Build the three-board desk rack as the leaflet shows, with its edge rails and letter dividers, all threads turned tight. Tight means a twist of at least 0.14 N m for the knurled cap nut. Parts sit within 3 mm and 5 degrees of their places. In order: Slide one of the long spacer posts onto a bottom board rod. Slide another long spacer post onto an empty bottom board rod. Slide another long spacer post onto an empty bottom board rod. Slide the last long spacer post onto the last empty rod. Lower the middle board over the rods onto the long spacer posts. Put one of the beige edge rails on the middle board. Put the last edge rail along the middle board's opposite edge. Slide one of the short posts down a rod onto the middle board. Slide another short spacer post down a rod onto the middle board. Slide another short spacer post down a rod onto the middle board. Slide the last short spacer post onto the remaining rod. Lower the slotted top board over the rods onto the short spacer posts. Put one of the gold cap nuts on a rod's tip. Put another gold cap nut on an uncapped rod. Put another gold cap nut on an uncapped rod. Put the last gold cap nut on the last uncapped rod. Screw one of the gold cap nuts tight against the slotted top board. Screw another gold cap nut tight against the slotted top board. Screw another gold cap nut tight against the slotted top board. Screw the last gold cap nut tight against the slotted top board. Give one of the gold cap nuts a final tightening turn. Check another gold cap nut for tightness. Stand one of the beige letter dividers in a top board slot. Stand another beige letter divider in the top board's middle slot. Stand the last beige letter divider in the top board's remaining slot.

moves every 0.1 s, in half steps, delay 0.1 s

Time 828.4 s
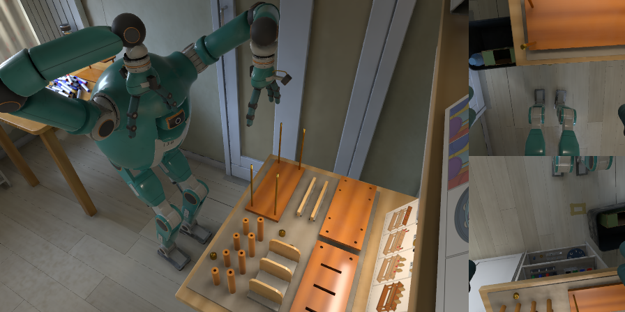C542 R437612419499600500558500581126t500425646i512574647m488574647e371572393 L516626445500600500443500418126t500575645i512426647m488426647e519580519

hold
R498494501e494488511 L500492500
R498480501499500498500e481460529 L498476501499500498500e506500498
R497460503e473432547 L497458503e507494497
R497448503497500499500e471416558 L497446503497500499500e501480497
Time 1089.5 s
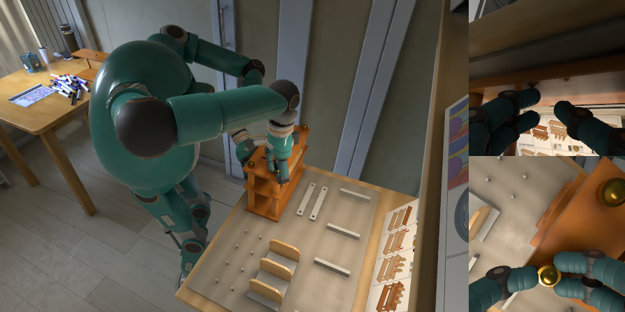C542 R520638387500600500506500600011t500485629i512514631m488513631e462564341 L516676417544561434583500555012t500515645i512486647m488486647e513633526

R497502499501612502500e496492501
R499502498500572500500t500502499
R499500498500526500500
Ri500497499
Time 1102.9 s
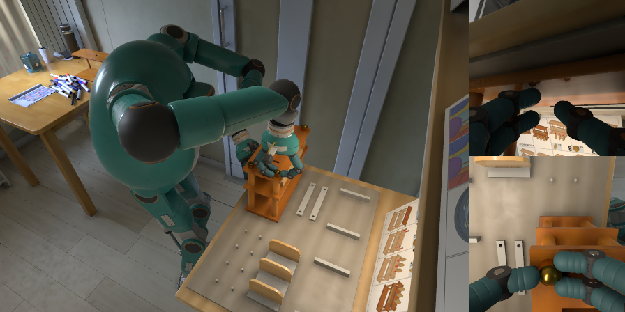C542 R520639387500600499422500562011t500486629i512513630m488514631e462565341 L516676417544561434583500555012t500515645i512486647m488486647e513633526

R499502498503616501500m500496498e497490503
R499502498501618502500m500498499
R500500500501618502500m500496498
R502500499501618502500i500501500
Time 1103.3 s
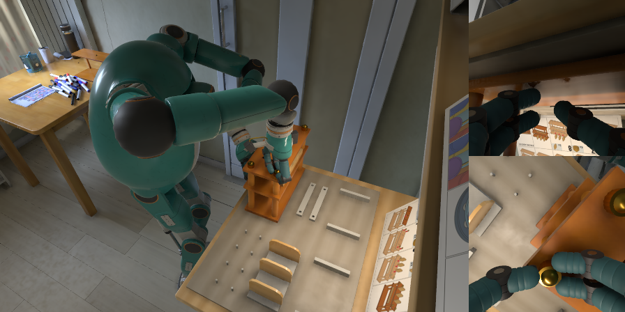C542 R519639387500600500496500600010t500486629i512511629m488515631e461564341 L516676417544561434583500555012t500515645i512486646m488486647e513633526

R502500499501610502500t500503498m500494497e499492503
R502500499500570500500
R501500497500526500500
Rt500504498i500499500m500494497
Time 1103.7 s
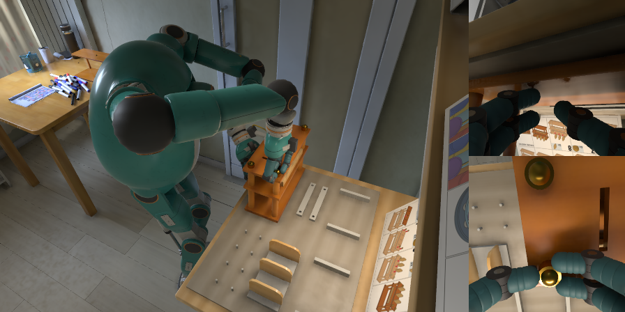C542 R519639387500600500556500583010t500486628i512512629m488514631e461563342 L516676417544561434583500555012t500515645i512486647m488486647e513633526

Rm500493497
Rt500503499m500495498
R503502497500498500500t500501500i500499500m500498499
R503502497500494500500t500499500i500501500m500501500
R503502497500484500500t500497500i500503500m500502500
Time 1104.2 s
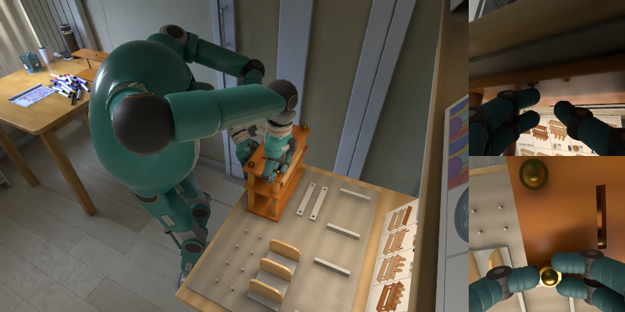C542 R519638387500600500555500584011t500486629i512512630m488515631e461563342 L516676417544561434583500555012t500515645i512486647m488486647e513633526

R503502497500470500500t500496500i500504500m500504500
R503500497499440498500t500495500i500505500m500505500
R503500497499410498500t500497500i500505500
R504500499497396499500m500502500e504502500
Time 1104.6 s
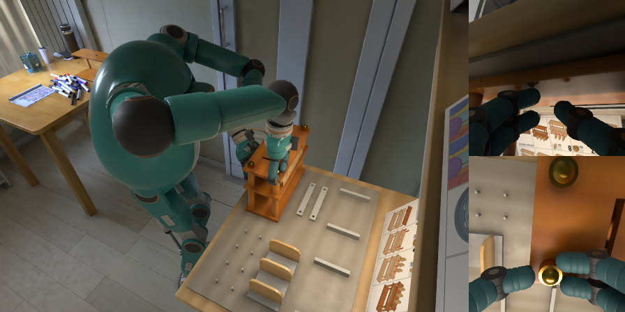C542 R519638386500600500516500599020t500481629i512517629m488519631e461564341 L516676417544561434583500555012t500515645i512486646m488486647e513633526

R504500499497394499500t500499500i500502500
R503500501499392498500i500502501
R503500501499392498500t500499501
R503500501499392498500e503500501
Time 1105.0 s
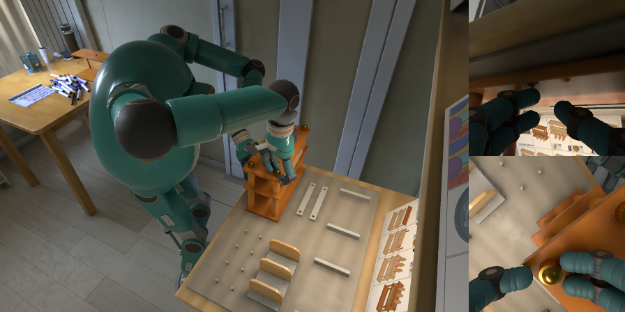C542 R520638387500600500441500581023t500480629i512519630m488520631e462566341 L516676417544561434583500555012t500515645i512486646m488486647e513633526

R503500501500394500500
R501500502499392498500
R500502500497392499500
R501500502497392499500
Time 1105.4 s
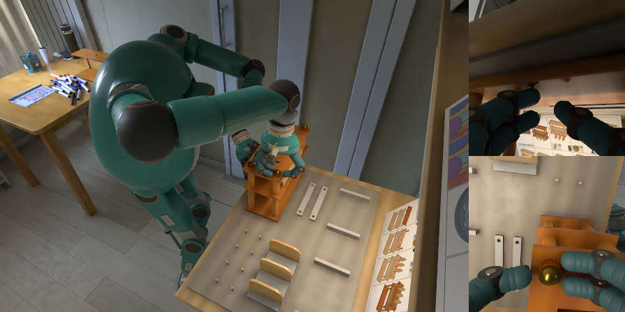C542 R520638387500600500401500514023t500479629i512519630m488520631e462567340 L516676417544561434583500555012t500515645i512486647m488486647e513633526

R501500502499394498500e503502501
R499502503499392498500
R499500503499400498500
R500502500500436500500
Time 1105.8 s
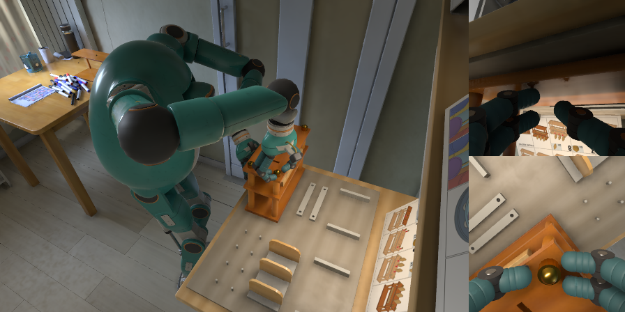C542 R520638388500600500419500442023t500479629i512519630m488520631e462567340 L516676417544561434583500555012t500515645i512486647m488486647e513633526

R502500499500476500500
hold
R500500500
Rt500505500i500496500m500495499
R499502503
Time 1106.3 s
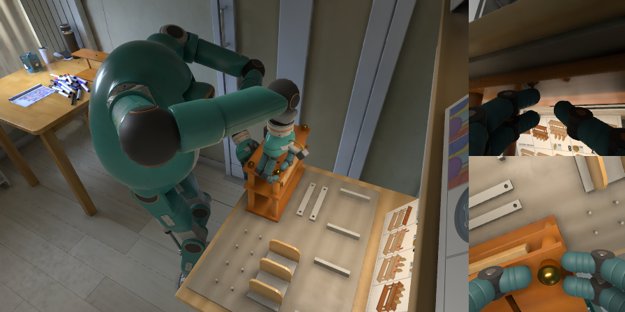C542 R520638387500600500426500433023t500479629i512519630m488520631e462568340 L516676417544561434583500555012t500515645i512486646m488486647e513633526

R498502505500502500500t500505500i500495500m500495500 Li500498502
R500502504500504500500t500503500i500495500m500495500
R501500502500506500500t500503500i500498500m500495500
R501500502500508500500t500499500i500501500m500495500
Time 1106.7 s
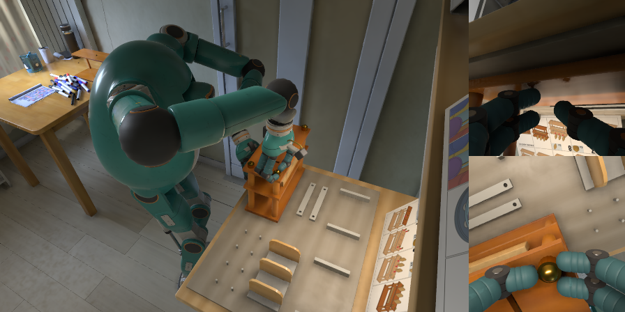C542 R519639388500600500424500435013t500485630i512515631m488514631e463568340 L515676417544561434583500555012t500515645i512486647m488486647e513633526

R501502502501516502500t500504497i500495498m500497498 Li500497501
R503502501501544502500t500509493i500489494m500493495e501492504
R504500499501574502500t500514490i500486492m500490493
R503500501500586500500t500512492i500487493m500492495
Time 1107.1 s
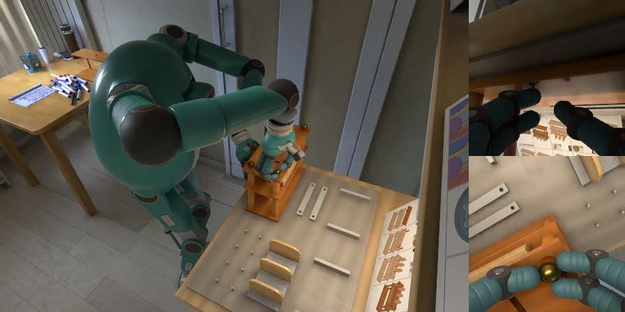C542 R520639388500600500411500454009t500487628i512515630m488509629e463567341 L516676417544561434583500555012t500515645i512486647m488486647e512633526

R503500501500590500500t500512494i500486494m500493497
R504500499503590501500t500509496i500488495m500495498
R504500499503590501500t500510495i500487494e500490504
R502500499501590502500t500510494m500494497
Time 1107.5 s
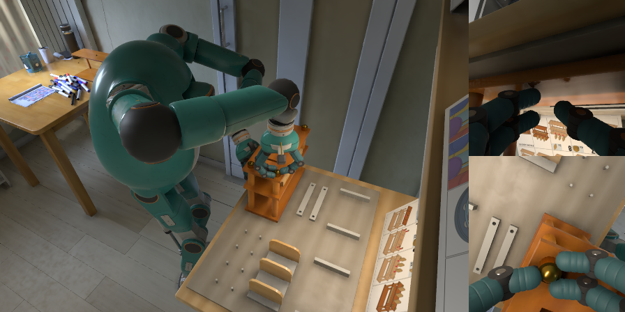C542 R520639388500600500402500518008t500487628i512515631m488509629e463566341 L516676417544561434583500555012t500515645i512486647m488486647e512633526

R502500499500584500500
R502500499502554499500t500509495i500488494m500495498 Li500497501
R503500501502522499500
Rt500508495i500489494
